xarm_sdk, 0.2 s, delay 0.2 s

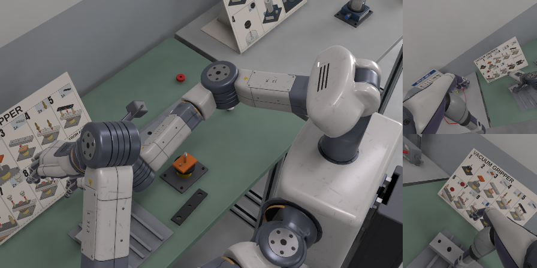R 586 149 110, 13 12 -99, 99 4 13, 96, tips 15 -12 123, 24 106 124, 7 106 125, -10 40 66, -21 39 60. L 432 341 548, 0 0 -100, -100 0 0, 96, tips 15 12 123, 21 -106 124, 4 -106 125, -13 -107 122, -28 -104 102. Base. Camera -26 794 1435, 27 -58 -76, -87 -49 6
right.set_servo_cartesian([585.6, 149.3, 110.5, 172.5, -6.4, 92.9])
right.set_gripper_position(850)
right.move_thumb(15.1, -12.1, 123.0)
right.move_index(23.8, 105.6, 123.9)
right.move_middle(6.7, 106.1, 124.9)
right.move_ring(-9.5, 40.5, 66.1)
right.move_little(-21.4, 38.7, 59.8)
left.set_servo_cartesian([432.2, 341.4, 547.6, 180.0, 0.0, -90.0])
left.set_gripper_position(850)
left.move_thumb(15.0, 12.0, 123.1)
left.move_index(21.1, -105.7, 124.2)
left.move_middle(4.0, -106.2, 125.3)
left.move_ring(-12.5, -106.9, 121.5)
left.move_little(-28.1, -104.4, 102.2)
base.move(0.0, 0.0, 0.0)

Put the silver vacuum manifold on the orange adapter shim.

right.set_servo_cartesian([562.8, 129.4, 104.2, 178.7, -1.4, 84.4])
right.move_thumb(15.0, -11.9, 122.8)
right.move_index(23.1, 105.4, 124.1)
right.move_middle(6.7, 106.3, 124.9)
right.move_ring(-9.5, 40.2, 65.4)
right.move_little(-21.3, 38.7, 59.8)
left.set_servo_cartesian([432.2, 341.3, 547.7, 180.0, 0.0, -90.0])
base.move(0.0, -0.1, 0.0)
